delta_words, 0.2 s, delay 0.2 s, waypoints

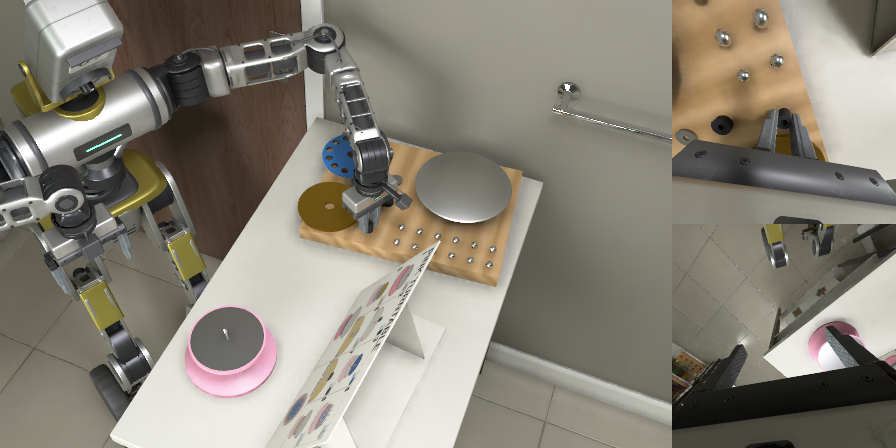R -433 1075 786, 0 100 0, 79 0 62, 110. L 63 1251 1031, 0 100 0, -79 0 -61, 18. Base. Camera 1307, -1 77 64, 100 1 0

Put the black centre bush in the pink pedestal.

R left 1 near 1 L left 76 up 40 near 81 tipaway 0 close 9 B499500500
